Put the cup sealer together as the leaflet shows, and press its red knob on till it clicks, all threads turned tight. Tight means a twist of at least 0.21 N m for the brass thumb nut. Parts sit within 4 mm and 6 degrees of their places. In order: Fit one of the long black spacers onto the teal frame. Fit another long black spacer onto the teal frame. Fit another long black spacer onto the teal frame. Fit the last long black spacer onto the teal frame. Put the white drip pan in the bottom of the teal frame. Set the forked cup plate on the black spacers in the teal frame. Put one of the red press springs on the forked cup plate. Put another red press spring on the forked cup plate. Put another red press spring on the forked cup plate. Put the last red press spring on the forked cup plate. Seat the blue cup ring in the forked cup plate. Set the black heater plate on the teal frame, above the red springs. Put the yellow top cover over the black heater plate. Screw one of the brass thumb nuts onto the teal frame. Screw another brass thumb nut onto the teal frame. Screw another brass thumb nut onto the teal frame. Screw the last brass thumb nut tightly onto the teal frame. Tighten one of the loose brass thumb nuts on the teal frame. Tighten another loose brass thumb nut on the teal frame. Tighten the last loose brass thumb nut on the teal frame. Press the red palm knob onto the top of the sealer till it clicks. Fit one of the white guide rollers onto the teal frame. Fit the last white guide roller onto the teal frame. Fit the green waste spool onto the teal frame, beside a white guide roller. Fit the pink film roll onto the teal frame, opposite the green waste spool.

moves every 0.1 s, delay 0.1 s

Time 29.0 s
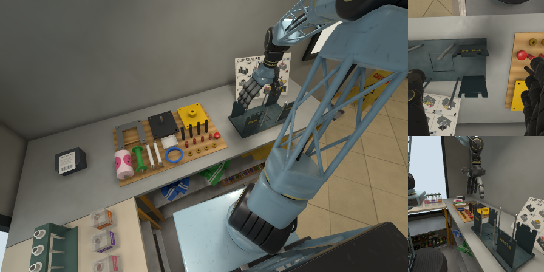C553 R566642422500600500405500468152t500408676i530590678m500590678r470590678e560511324 E481553

hold
Ri500503499r500503499
Ri500513494r500513494
Ri500520490r500520490
Ri500528483r500528483
Ri500521485r500521485
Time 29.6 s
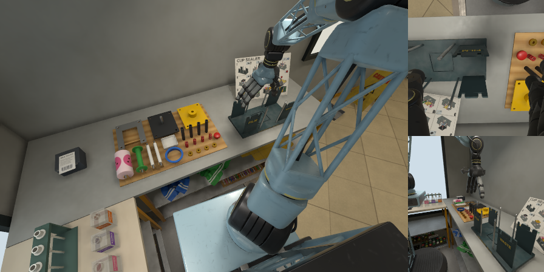C553 R566642422500600500405500468152t500407676i530611668m500590678r470611668e560511324 E481553

Ri500511491r500511491
Ri500505496r500505496
hold
hold
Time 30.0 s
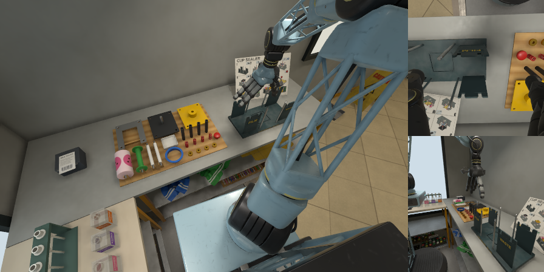C553 R566642422500600500405500468152t500407676i530620661m500590678r470620661e560511324 E481553

R500496500i500505496r500505496
R500490500
R497485500500502500500t500504500m500497500
R492485500500504500500t500507500m500493500
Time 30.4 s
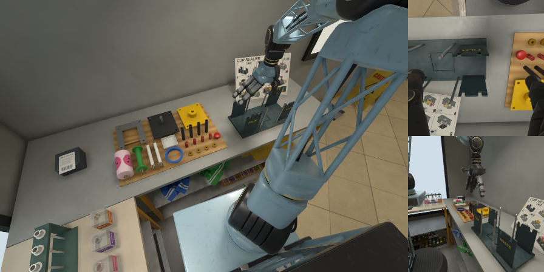C553 R566639422500600500405500469152t500408676i530624657m500589678r470624657e559511323 E481553

R485494501500507500500t500510500m500490500
R477506502500510500500t500510499m500490499
R472514503500513500500t500509499m500490499
R469517502500515500500t500508500m500490500
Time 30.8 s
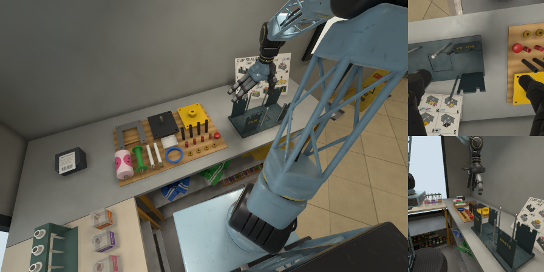C553 R557640423500600500402500482132t500421676i530625657m500576678r470625657e556510324 E481553

R468518501500515500500t500507500m500490500
R467519502500515500500t500506500m500489500
R467519503500515500500t500507500m500489500
R467519502500515500500t500507500m500489500
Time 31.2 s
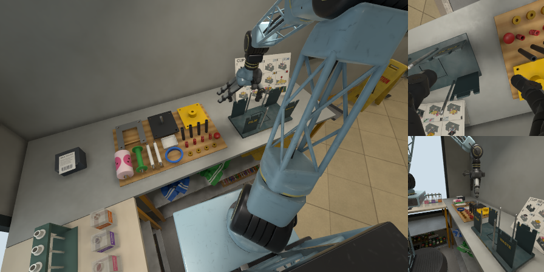C553 R544647424500600500400500504111t500428676i530625657m500563678r470625657e552512329 E481553

R467518501500515500500t500508499m500489500
R467518502500515500500t500508500m500489500
R468518502500515500500t500509500m500488500
R468518502501515501500t500509500m500488500
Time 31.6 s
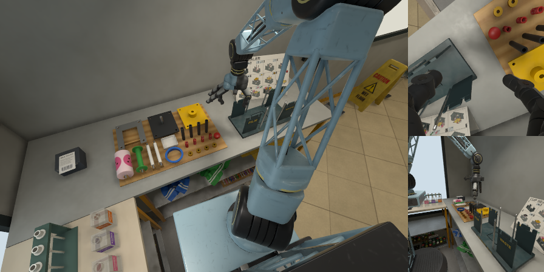C553 R530655424501600500403501526089t500437676i530625657m500549678r470625657e546514336 E481553

R468518502501515501500t500509500m500488500
R467518502500515500500t500509500m500489500
R467519502500515500500t500509500m500489500
R467518503500515500500t500510500m500488500
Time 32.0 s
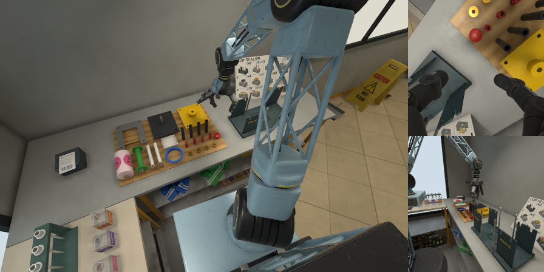C553 R517663425500600500412500547065t500447676i530625657m500536678r470625657e540517342 E481553

R468518502501515500500t500511500m500495500
R468518502501515500500t500511500m500495500
R470519501500514500500t500512500
R475520501500512500500t500512500
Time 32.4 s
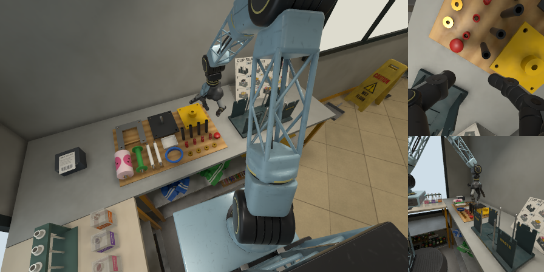C553 R504670426500600500424500565045t500459676i530625657m500528678r470625657e532521349 E481553

R483523501500508501500t500508500
R491527500501504501500t500510497i500497502m500483495r500497502
R497524500t500502500i500500499m500499500r500500499
R499518500500500500500t500503500i500501499m500503501r500501499
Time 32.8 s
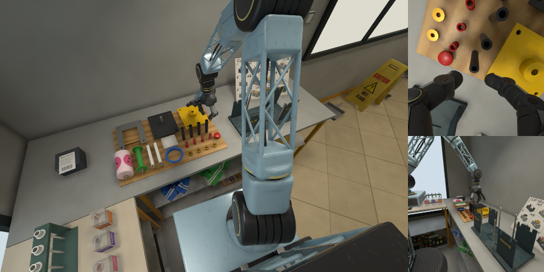C553 R499681427500600500429500570026t500469675i530622658m500519676r470622658e527526355 E481553

R500509500
hold
hold
Rt500501500m500501500
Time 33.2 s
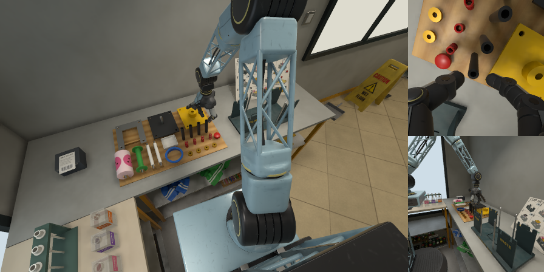C553 R499683427500600500429500570033t500470676i530625657m500526678r470625657e527527356 E481553

hold
R501501500
R502505499
R503510499
R503516499
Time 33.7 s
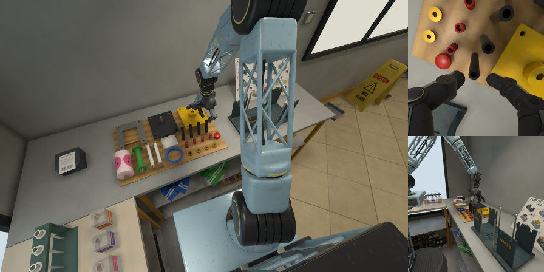C553 R500685426500600500429500570033t500471676i530625657m500527678r470625657e527528357 E481553

R502519500
R501516500
R500510500
R500504500
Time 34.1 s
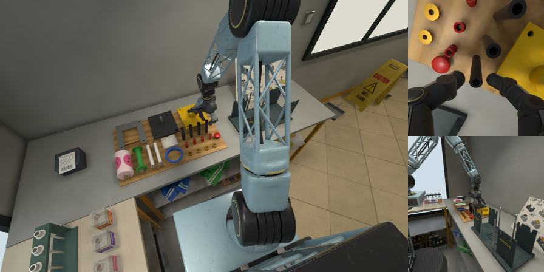C553 R500691426500600500429500570033t500471676i530625657m500527678r470625657e526531361 E481553

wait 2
Rt500502500m500498500
Rt500504500m500495500
Rt500504500
Rt500504500m500495500
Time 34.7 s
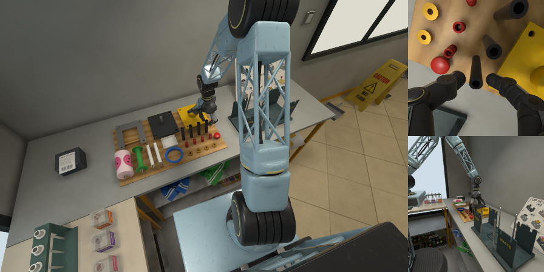C553 R500692426500600500429500570028t500473676i530625657m500524678r470625657e526531361 E481553

Rt500504500m500495500
Rt500504500m500495500
Rt500504500m500495500
Rt500504500m500495500
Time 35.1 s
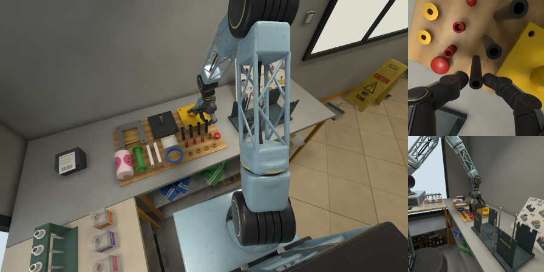C553 R500692426500600500429500570018t500477676i530625657m500518678r470625657e526531361 E481553

Rt500499500m500499499
Rt500507497i500496503m500488495r500496503
Rt500514495i500493506m500478490r500493506
Rt500519492i500493506m500473487r500493506
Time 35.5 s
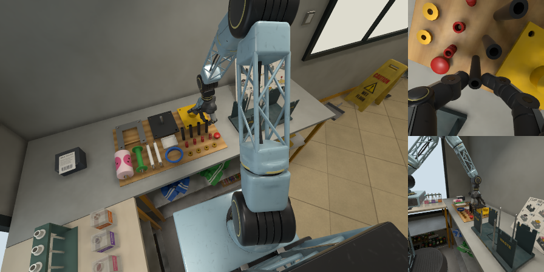C553 R500692426500600500429500570014t500479675i530623658m500516677r470622659e526531361 E481553

Ri500492506r500492506
Ri500492506m500473487r500492506
Ri500492506r500492506
Ri500492505r500492505
